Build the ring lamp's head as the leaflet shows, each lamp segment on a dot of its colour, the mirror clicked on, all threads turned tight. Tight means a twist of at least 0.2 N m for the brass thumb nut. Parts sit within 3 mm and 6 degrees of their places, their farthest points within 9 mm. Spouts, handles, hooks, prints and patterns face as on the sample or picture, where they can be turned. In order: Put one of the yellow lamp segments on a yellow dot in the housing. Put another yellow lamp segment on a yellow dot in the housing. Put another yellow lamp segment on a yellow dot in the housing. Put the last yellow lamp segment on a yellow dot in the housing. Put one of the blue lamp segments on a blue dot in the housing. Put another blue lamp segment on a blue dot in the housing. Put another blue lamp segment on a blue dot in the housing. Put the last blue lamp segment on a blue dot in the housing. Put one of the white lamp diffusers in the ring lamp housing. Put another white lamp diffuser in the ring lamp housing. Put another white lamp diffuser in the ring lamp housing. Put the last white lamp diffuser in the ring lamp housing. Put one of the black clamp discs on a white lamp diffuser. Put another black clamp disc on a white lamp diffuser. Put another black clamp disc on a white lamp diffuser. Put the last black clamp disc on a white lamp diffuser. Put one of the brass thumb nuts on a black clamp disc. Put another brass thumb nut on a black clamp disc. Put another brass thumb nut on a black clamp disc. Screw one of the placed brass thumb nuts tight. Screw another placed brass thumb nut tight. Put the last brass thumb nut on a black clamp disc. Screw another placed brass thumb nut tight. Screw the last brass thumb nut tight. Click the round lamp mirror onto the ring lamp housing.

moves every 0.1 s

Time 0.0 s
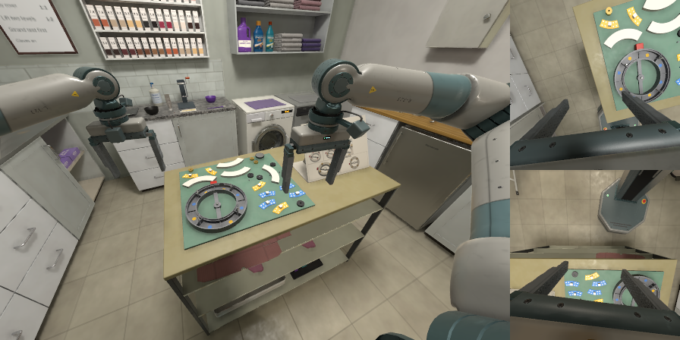C537 R537583340500600500403500475128e620529328 L404589364500600500597500525128e365533289

R500499499500500500460 L500499499500500500460
R504504498500499500460 L500499493500496500460
R511511496500499500460 L501499484500490500460
R523524494500497500460 L502499470500481500460
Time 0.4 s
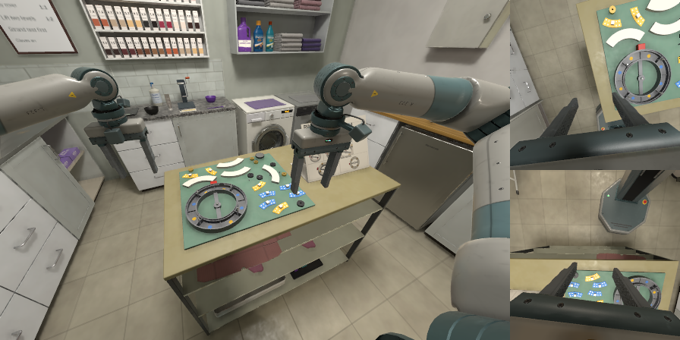C537 R539586340500600500404500474072e622530327 L404589361500600500595500532068e364533287

R534535492500496500460 L503498456500472500461
R543545490500495500476 L504498443500463500500
R549551489500495500500 L504499435500457500500e472495460
R551554488500494500500 L505500430500454499500e473495458
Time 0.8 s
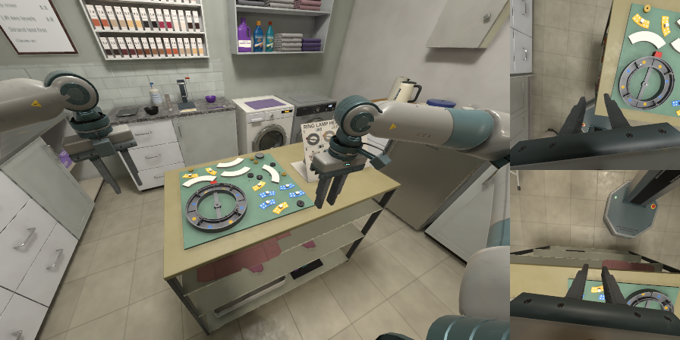C537 R554602337500600500405500468032e634541318 L405589342499600501572500569044e355532276

R552555488500494500500 L504499429500453499500e475495457
R550553488501494500500 L504500431499455499500e478496459
R547550489501494499500 L503500437499458499500e482497463
R539541491501495499500 L503500448499466499500e487497470
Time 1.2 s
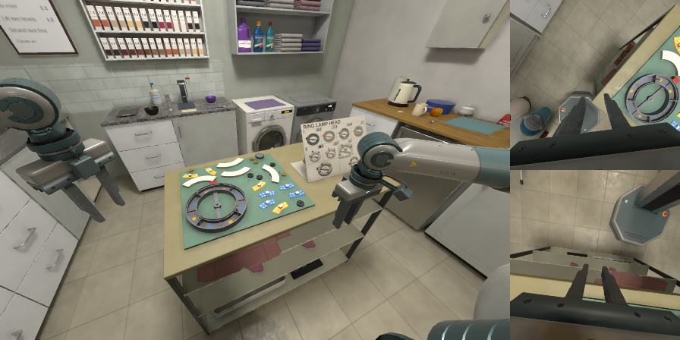C537 R571620334500600500408500461032e648553302 L406589320500600501528499596044e346530262

R529530493 L502500461499474499500
R518518496500498500500 L502500475499484499500
R509509498
L500499495499497500500
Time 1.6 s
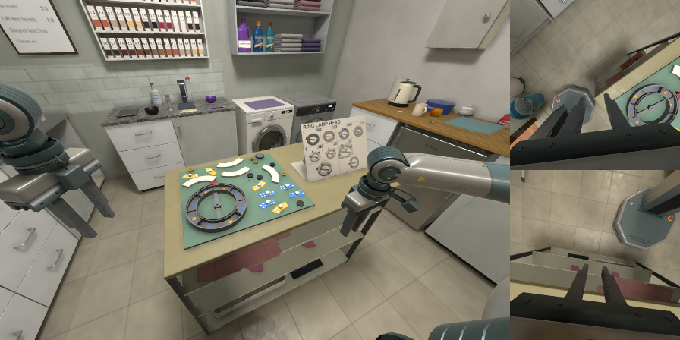C537 R577627333499600500409499459032e653556294 L407589312500600501509499600044e344530255

hold
hold
hold
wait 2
R499498498 L500499498
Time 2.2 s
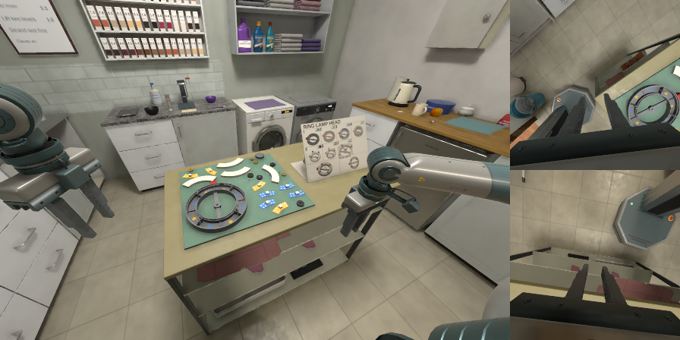C537 R577627333500600500409500459032e653556293 L407589312500600500509500600044e344530255

R499497498
hold
L499499498
hold
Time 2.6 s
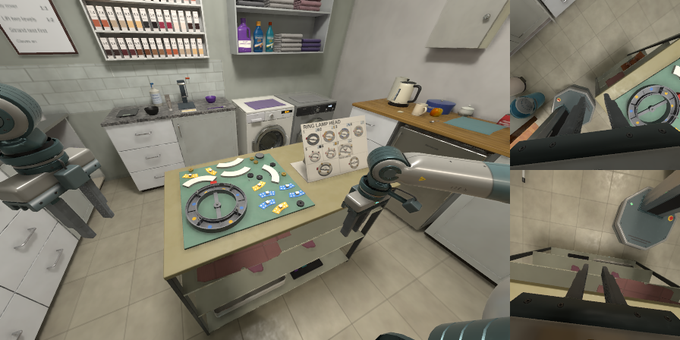C537 R577626333500600500409500459032e653556293 L407589312500600500509500600044e344530255

hold
hold
B504500505
B514502519
B528504537
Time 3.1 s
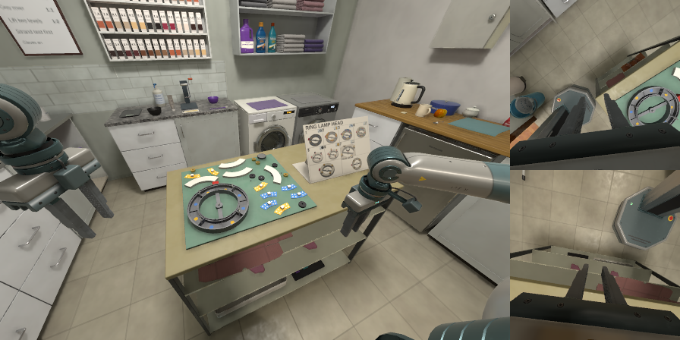C537 R577626333499600500409499459032e652556295 L406588312499600500509500600044e343530257

B539506552
B545508560
B545508561
B540507555
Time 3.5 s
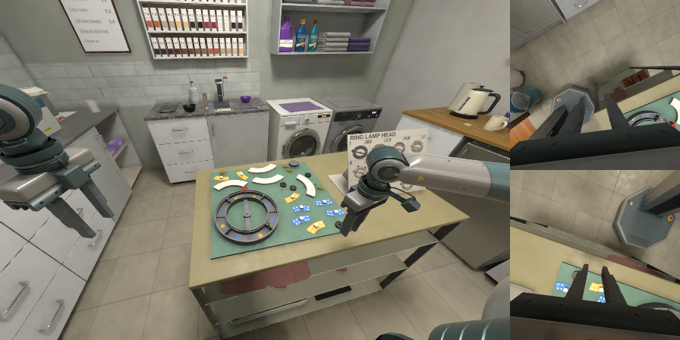C537 R577627333500600499409499459032e653556293 L407589312500600500509500600044e344530254

B531505543
B519503527
hold
hold
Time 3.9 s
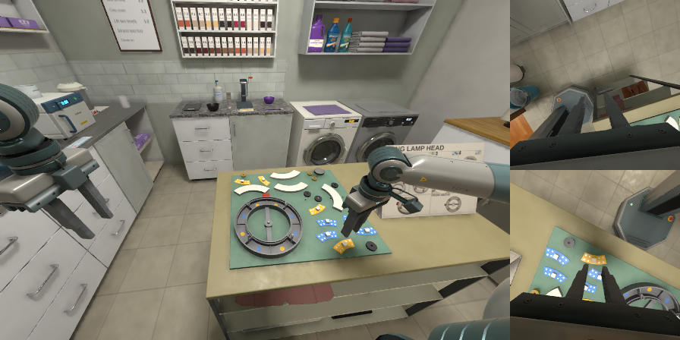C537 R578626331500600500409500459032e654556292 L407589311500600500509500600044e345529253

hold
R500500500
hold
hold
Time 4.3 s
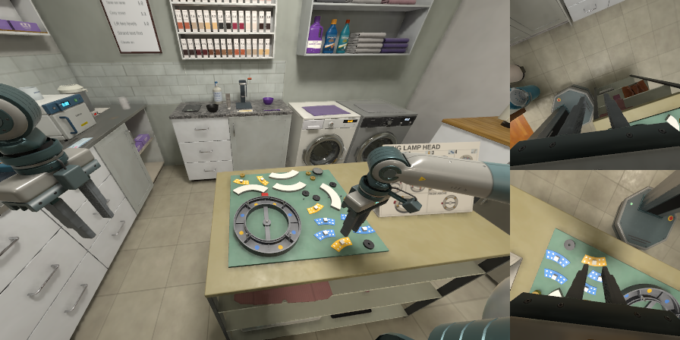C537 R577626333500600500409500459032e652556294 L407589312500600500509500600044e344530255

hold
hold
hold
hold
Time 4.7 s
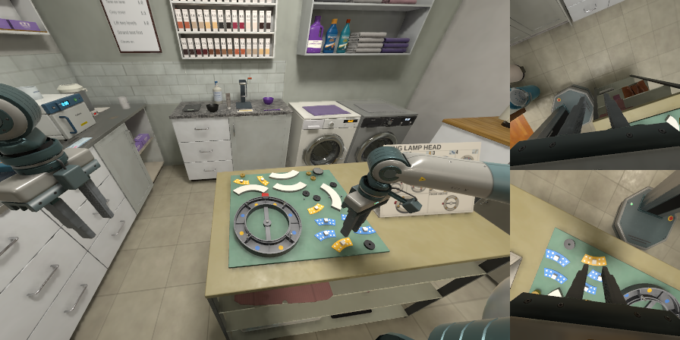C537 R577626332500600500409500459032e653556293 L407588311500600500509500600044e344530255

hold
R500507500
R500515499
R500526499
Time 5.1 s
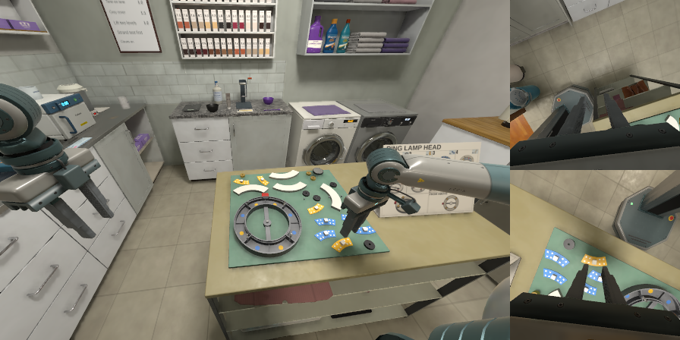C537 R577629333500600500409500459032e653557293 L407589312500600500509500600044e344530255

R500532500
R500530500
R500524500
R500513500
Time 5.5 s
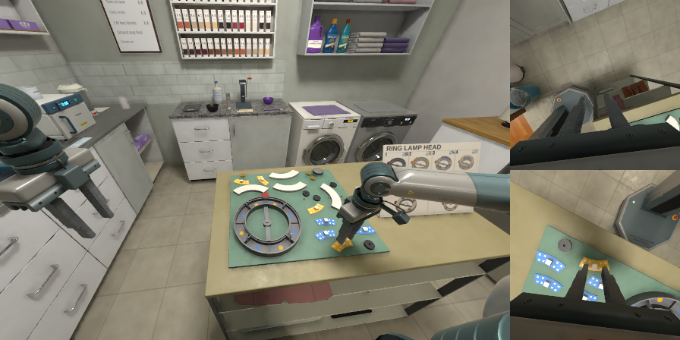C537 R577639333500600500409500459032e652559295 L407589312500600500509500600044e344530255

hold
hold
hold
R500504499
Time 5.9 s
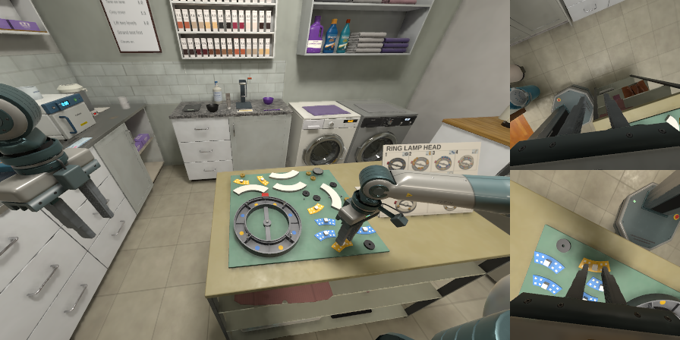C537 R577640333500600500409500459032e652559295 L407588312500600500509500600044e344530255

R500509498500499499500
R500511498
R500510498
R500506499
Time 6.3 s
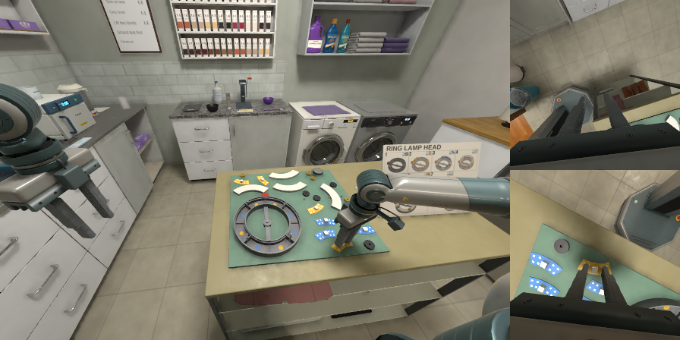C537 R577644333501600500409500458032e652560296 L407589312500600500509500600044e344530255

hold
hold
hold
R500499499500500500478
hold
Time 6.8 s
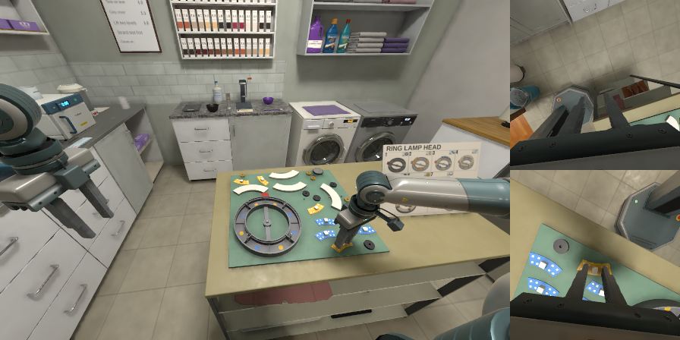C537 R577645333501600500409500458018e651560296 L407589312500600500509500600044e344530255

hold
hold
R499494499
R499485499501500500497
